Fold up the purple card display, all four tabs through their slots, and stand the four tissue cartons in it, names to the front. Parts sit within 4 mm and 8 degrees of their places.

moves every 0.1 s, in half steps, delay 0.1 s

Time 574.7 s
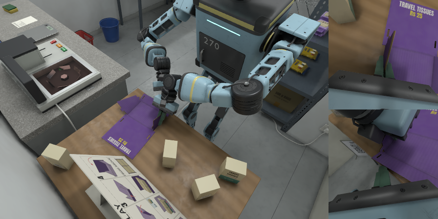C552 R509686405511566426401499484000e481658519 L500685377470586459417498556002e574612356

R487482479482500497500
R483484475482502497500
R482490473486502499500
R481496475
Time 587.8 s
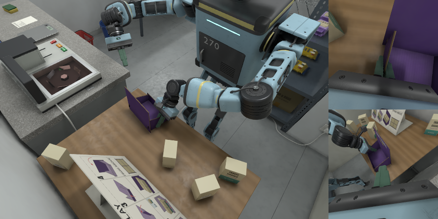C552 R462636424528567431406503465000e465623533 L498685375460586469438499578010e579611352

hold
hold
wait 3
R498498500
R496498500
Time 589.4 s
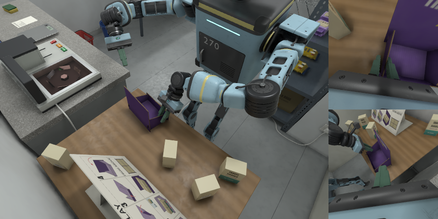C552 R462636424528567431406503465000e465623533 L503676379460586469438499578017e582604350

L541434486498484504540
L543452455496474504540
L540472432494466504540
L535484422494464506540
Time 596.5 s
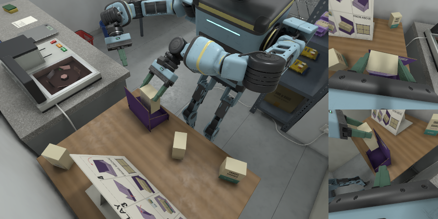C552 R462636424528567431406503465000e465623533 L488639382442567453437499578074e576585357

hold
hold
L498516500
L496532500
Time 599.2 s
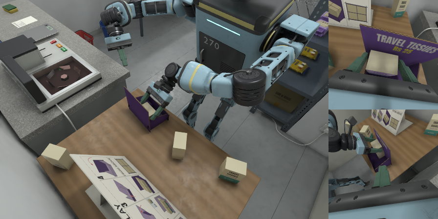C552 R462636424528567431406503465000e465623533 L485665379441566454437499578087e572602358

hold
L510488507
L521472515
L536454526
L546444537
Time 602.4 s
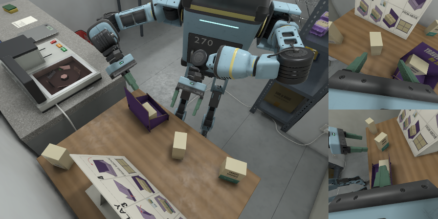C552 R479636385556567451432503427000e433623484 L527650370468566432409499542087e611592375

B498478566
B498480559
B498483550
B499487540
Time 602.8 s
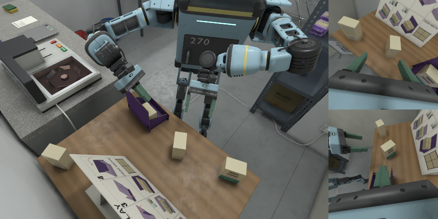C552 R492636371565567463448503415000e427623459 L542650366482566427403499522087e623592388

B499491529
B499494518
hold
hold
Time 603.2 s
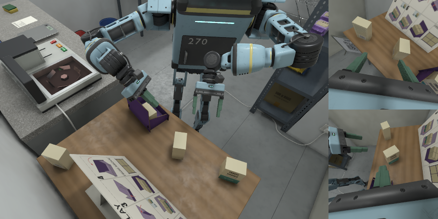C552 R499636365568567470457503410000e426623447 L549651366489566426401499513087e627592395

hold
hold
hold
hold
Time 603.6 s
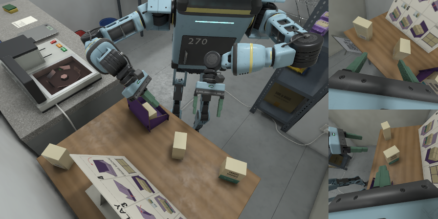C552 R499636366568567469456503410000e426623447 L549650366489566426401499513087e627592395

R511508489502494506540
R526516476505490512540
R538524464507486518540
R545528457507482522540
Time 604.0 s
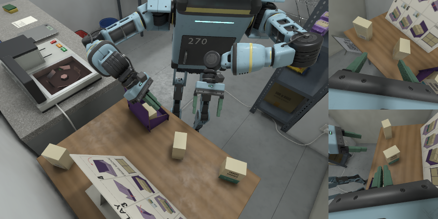C552 R501638363566570473460503408012e429624441 L549650366490566426401499513087e627592395

R547530453507480524540
R547530453504478526540
R547530453502478526540
R547532453502480526528
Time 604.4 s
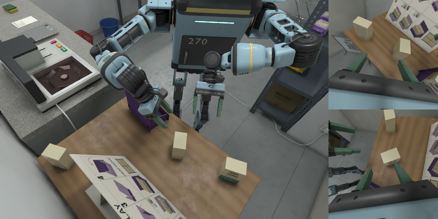C552 R511644353556582486474502404069e443623424 L549650366490566426401499513087e627592395

R547540455503482524500
R546546461501486520500
R538548476499492512500
R527544492
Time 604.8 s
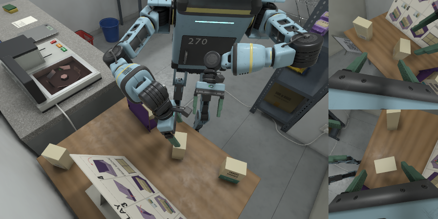C552 R522653344542591495487501401097e460621411 L549650366490566426401499513087e627592395

R512526499
R502508500
R500500500
hold
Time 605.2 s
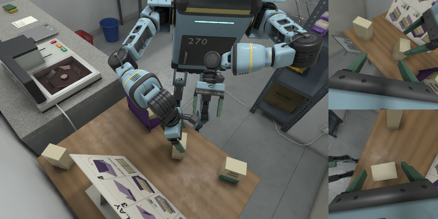C552 R525658342540591495488500401097e463623410 L549650366490566426401499513087e627592395

hold
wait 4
R488508505500504500500
R479518509500506500500
R490524505
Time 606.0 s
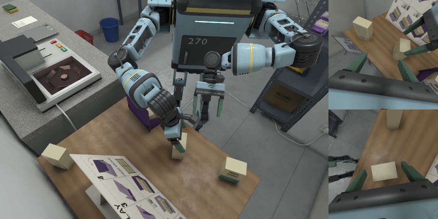C552 R524659343540591494487500401097e462623410 L549650366489566426401499513087e627592395

R506522500500502500500
R510516499
hold
hold
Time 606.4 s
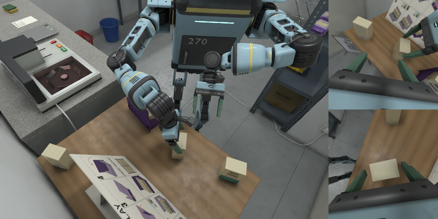C552 R524664343540591494485500401097e461626412 L549650366490566426401499513087e627592395

hold
R500500500500500500475
R500502500
hold
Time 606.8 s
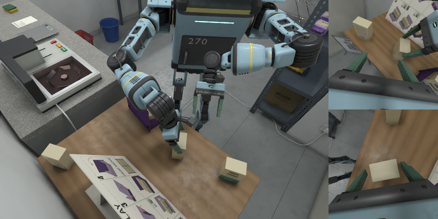C552 R524664343540591494485500401088e461626411 L549650366490566426401499513087e627592395

R500502500
hold
R500498500
R500476500
R500446500
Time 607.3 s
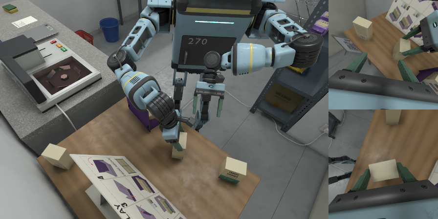C552 R524663344540591494485500401074e461626411 L549651366490566426401499513087e627592395

R498422500500504500500
R498414504500508500500
R496412508500518500500
R491416511500528500500
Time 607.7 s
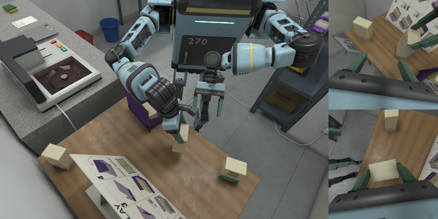C552 R524647344540591492480500402074e461619410 L549650366489566426401499513087e627592395

R489426515500534500500
R487434517500536500500
R487442519500536500500
R487446519500536500500
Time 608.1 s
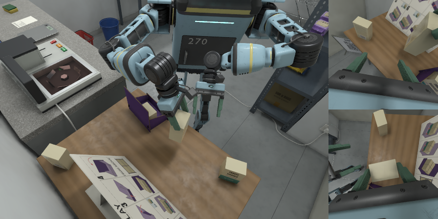C552 R521631347536591482456499410074e456612411 L549650366489566426401499513087e627592395

R485454521502538500500
R482460525500538500500
R480468529500536500500
R480474533500536500500
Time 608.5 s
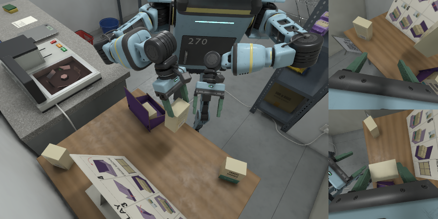C552 R518621353530591472433499426074e452608414 L549650366489566426401499513087e627592395

R478482535500536500500
R476486537500538500500
R476490539502538500500
R476494539502536500500
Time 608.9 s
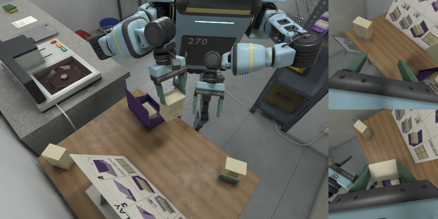C552 R512617360521591465415500448074e446605418 L549650366489566426401499513087e627592395

R475498541500536500500
R473498542500536500500
R471498544500538500500e472476526
R473500544500538500500e472470526
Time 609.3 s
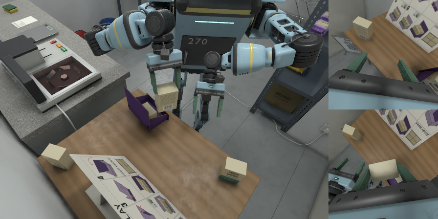C552 R507617369511591460404500473074e441604422 L549650366489566426401499513087e627592395

R473500544502536500500e476474525
R473502544502536500500e478470525
R471498544500538500500e478460531
R473502544500538500500e482466527
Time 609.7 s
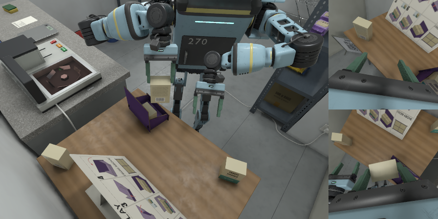C552 R501617379500591459400500501074e436598428 L549650366489566426401499513087e627592395

R473500544500536500500e486466525
R473506544502536500500e487472523
R473506542502538500500e489474521
R475508541500538500500e491474521
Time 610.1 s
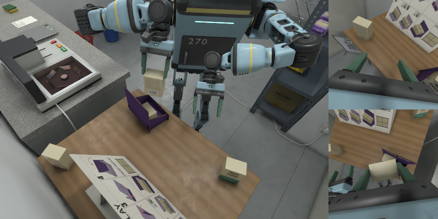C552 R495618389488591461404500528074e432591434 L549651366489566426401499513087e627592395

R477512541500536500500e491476521
R478518539502536500500e493480518
R478526537502538500500e497478516
R480530535500538500500e495490512
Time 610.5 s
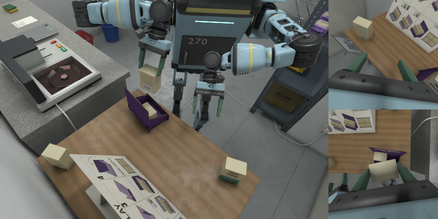C552 R490621397478591466416500554074e430586438 L549651366490566426401499513087e627592395

R482532533500536500500e498500506
R480538529500534500500e498502506
R479540513500524500500e495498512
R478540499500514500500
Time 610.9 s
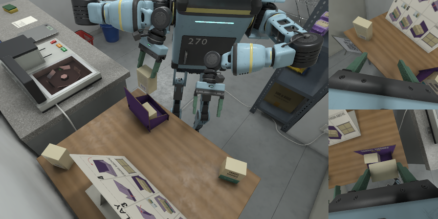C552 R486629404470591472433500574074e429585440 L549651366489566426401499513087e627592395

R486524495
R496512500
R500500500
hold
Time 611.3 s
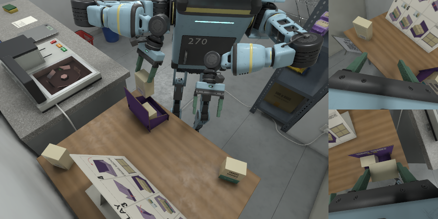C552 R484634403469591473436500576074e427586442 L549650366490566426401499513087e627592395

hold
hold
R485506491500502500500
R471514482500504500500
R477528485
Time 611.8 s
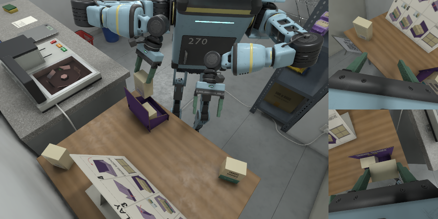C552 R481634402469591474436500577074e427587443 L549650366489566426401499513087e627592395

R493540488
R501544488
R503542488
R497542488
